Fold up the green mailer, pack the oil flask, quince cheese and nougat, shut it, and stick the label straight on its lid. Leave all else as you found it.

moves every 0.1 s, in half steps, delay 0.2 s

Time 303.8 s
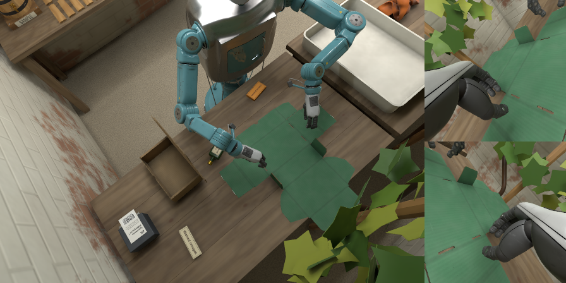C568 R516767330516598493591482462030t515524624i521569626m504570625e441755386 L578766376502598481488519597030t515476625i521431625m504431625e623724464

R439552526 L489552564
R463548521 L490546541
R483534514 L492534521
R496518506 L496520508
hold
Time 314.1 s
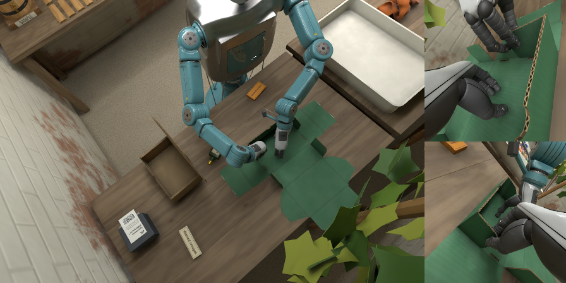C568 R521773338505600494580500560000t516540624i522551626m504552624e457740374 L545783349500600500505500600030t514475624i521430626m504430625e587728433

R504502492t500499500i500502500m500502500
R517478474495500497500t499498500i500502500m500503500 Li501495501
R533456453489500493500t499495500i500507499m500506500 Lt501501501
R542456442483500487500t499489500i500514500m500511500
R542470440477500482500t499487500i500515500m500513501
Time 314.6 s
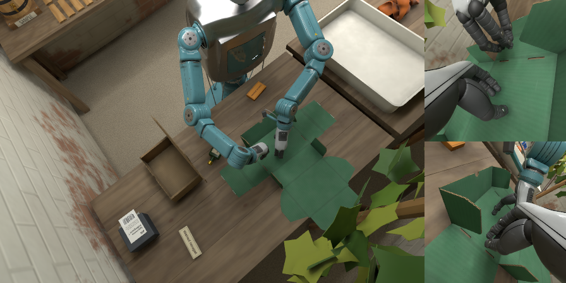C568 R523770334506599491580500560003t517537624i522554626m504555625e459739373 L545783349499600500505500600030t514476624i521431625m504431625e587728433

R540484441472500480500t499491500i500510500
R538494441472500480500 Li500496501
R537516446478500484500
R534534449484500488500 Lm500501501
R524540465491500492500 Lt502502500
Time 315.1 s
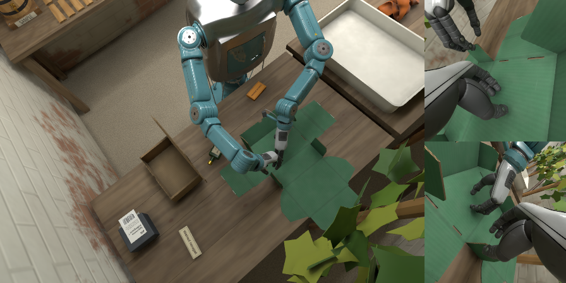C568 R535764318522593470580500560029t515525624i522569626m504569626e467731371 L545783349499600501505499600030t514476625i522430625m504430625e587728433

R513532481
R506520492
Lt502501500i500496500
hold
hold
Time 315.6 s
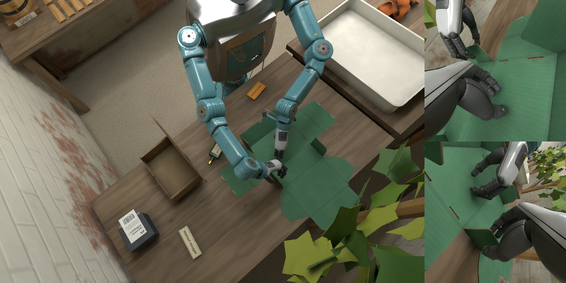C568 R539771312526590465580500560030t515524624i522569626m504569626e475727372 L545783349500600500506500600031t515476624i521430625m504431625e587728433

Li500497501
Lt501497500i500500501m500501500
R501504496 Lt501492499i500504500m500503500
Lt501487498i499507499m500504499
Lt501489498m500503499
R501502497 L502528508t500495499i500505499m500501499
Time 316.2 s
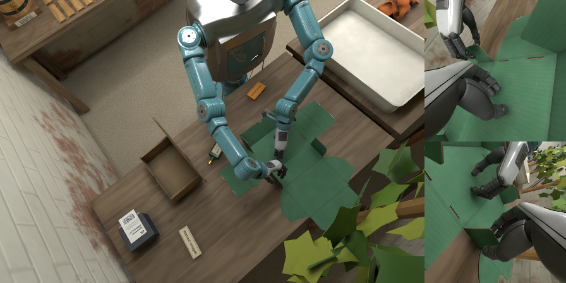C568 R539771312526590465580500560030t515524624i522569626m504569626e475726372 L545783349500600500505500600028t515474624i521430625m504432625e587728433

Lt499509502i501500501m500497501
Lt499510502i501499501
Rt500506500i500494500m500494500 Lm500497501
R501504497 Lt500509501
R503504497i500494500m500494500 Lt500508501m500498501
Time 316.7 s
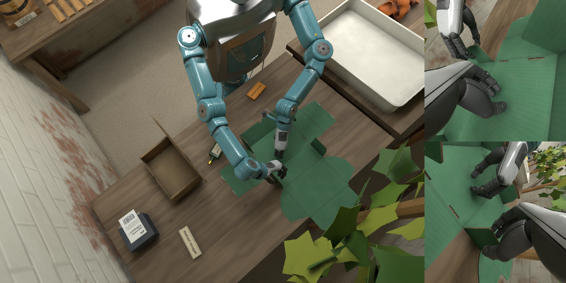C568 R539771311526590465580500560030t515524624i522569626m504569626e475726372 L545783348499600500505500600023t515470624i521430625m504432625e587728433

Rt500505500i500494500m500494500 Lt500509501m500497501
Rt500504500i500494500m500494500
R502502499t500504500i500494500m500494500 Lt500507501
Rt500505500i500494500m500494500
R502502499t500505500i500494500m500494500 Li500501501m500497501
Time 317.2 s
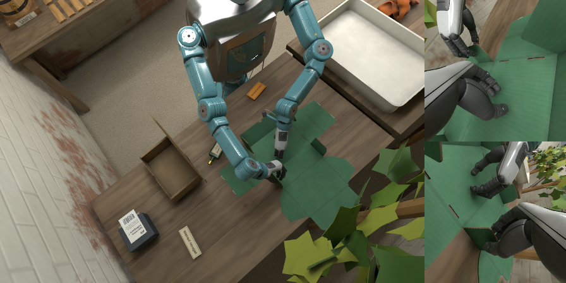C568 R540771311526590465580500560012t515532624i522559626m504559626e476725372 L545783349499600500505500600029t515475624i521430625m504432625e587728433

R502502499t500505500i500493500m500494500 Lt499506501
R502502499t500505500 Lm500497501
R502502499t500506498i499494498m501497498
R501500502t502521492i498487494m501493496 Lt500503501
R496498506501500502500t504533483i497479489m501489493
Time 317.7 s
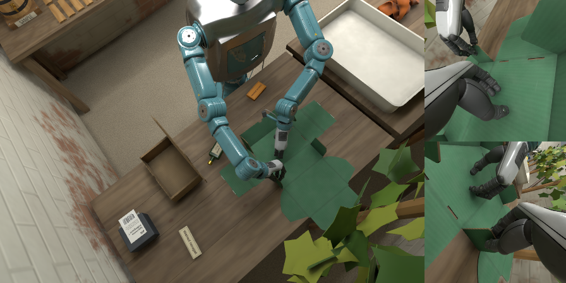C568 R540771312526590465580500560000t515537625i522552626m504552626e476726372 L545783348499600500505500600032t515478625i521431626m504430625e587728433

R491494511t505536480i498476487m501488493 Lt500502501
R488492516501502504500t505536480i497475487m501487493 Lt499502500
R484492522502502506500 Lt499501500
R481494525502502506500
R478496530502500506500i497475486 Lt500499500
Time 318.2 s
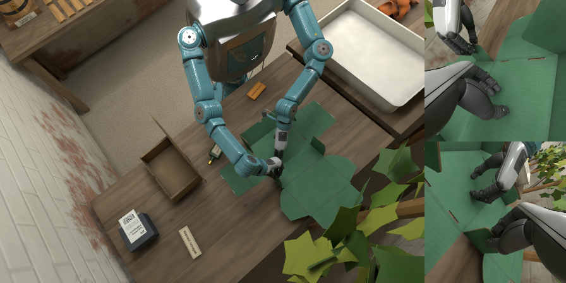C568 R538769315524591465580502560000t515539624i521551626m506551625e472730372 L545783349499600501505499600033t515479625i521432626m504430625e587728433

R475500533502502506500 Lt500497500
R475504533504502507500 Lt501496500i500496501
R474514536504500507500 Lt501494500i500495501
R474522536505500509500 Lt501494499i500494501m499498501
R475532533505502509500 Lt501493499i499494501
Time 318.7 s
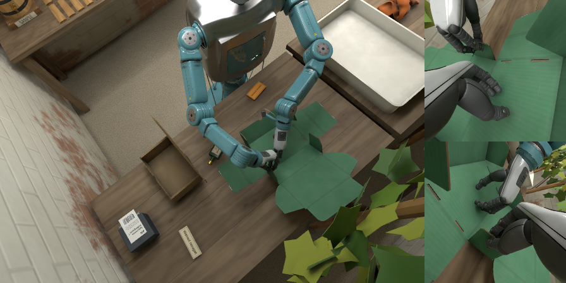C568 R533768322520591465581505558000t514539624i521551626m504550625e462738374 L544783349499600501506499600033t514481625i522434625m504431625e587728433

R478540528505502509500t508536480m501489494 Lt501492499i499494501
R479546526506500511500t508536480m501488493 Lt501492499i499493501
R482552521506500511500 Lt501493499
R486554515 L514506504503502495500i499493501
R491552505 L521468508499512490500t501495499i499493501
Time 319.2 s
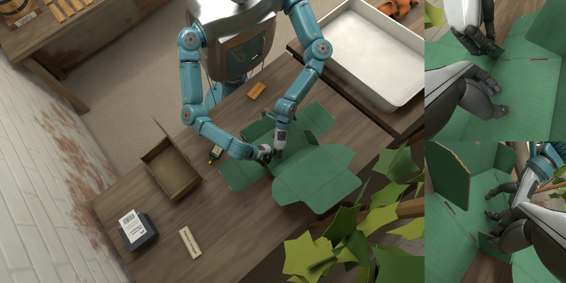C568 R528772330516592464581508557000t513538624i521550625m505549624e455744376 L544783350499600501506499600030t515476625i521433625m504430625e587728433

R497546499 L523428507496520487500t500501500m500500501
R499528498503500503500 L520402504494522487500t500503501i500502500m501502500
R497522499 L519400500494522487500i501504499m501502499e528440501
L518404492494522487500t500503500
L522406484494522487500
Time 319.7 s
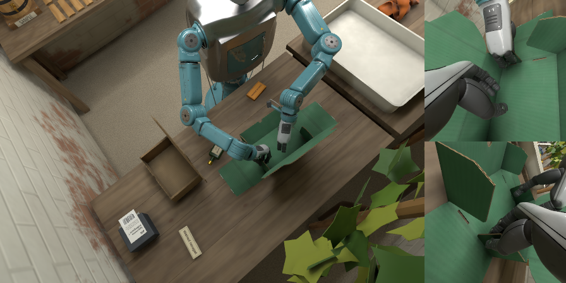C568 R526779332514593466581509557000t514538624i521549625m504549623e453747378 L549767351508600497520502598030t515474624i520427626m504430626e594722434

L526408477494522489500i500501500
L536424463496516493500
L547448443496510495500
L547470436
L538486448
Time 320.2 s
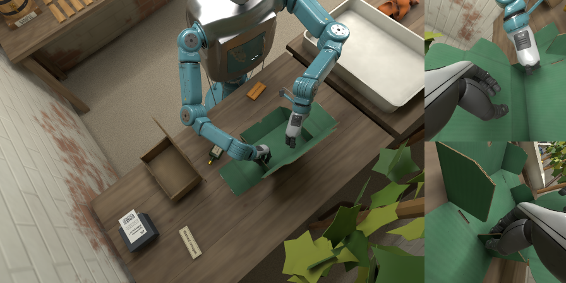C568 R526779332514593466581509558000t514538624i521549625m504549623e453747378 L557744345516598489537504593030t515476624i521431625m504431625e596708433

L525494467
L512500484
L504502494
hold
Lm499499500
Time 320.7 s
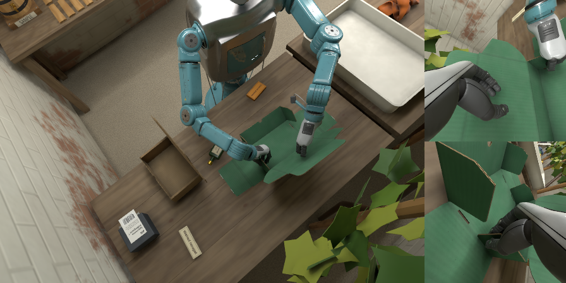C568 R526779332514593466581509558000t514538624i521549625m504549623e453747378 L564740335517598488539505592030t515476624i521431625m505431625e588705430

L501504497
Lm499499501
L503506495
L503506495
hold
hold
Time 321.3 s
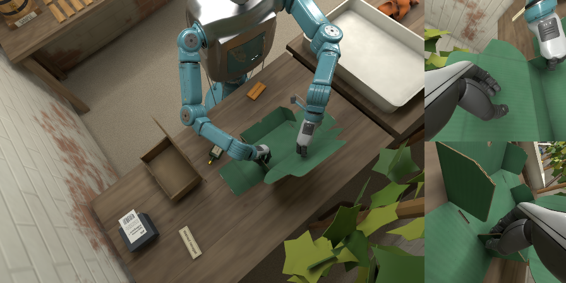C568 R526779332514593466581509558000t514538624i521549625m504549623e453747378 L564740335517598488539505592030t515476624i521431625m504431626e588705430

L478516530499508496500e535506516
Rt505537480m501490496 L454526565498516492500
L447530582495518491500
L444528581495518491500m501500499
L444530581495518491500
L444528581495518491500e530510520
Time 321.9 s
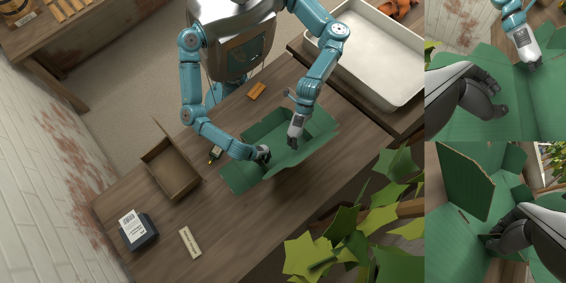C568 R526779332514593466581509558000t514538624i521549625m504549624e453747378 L557744346521596484547505588030t515476624i521431625m503430626e598708435

L444528581495518491500e521506514
Re497498499 L444528579497518490500
L443532575497518490500
L439536570495520491500
Rt505537480m501489494 L433546558494520489500
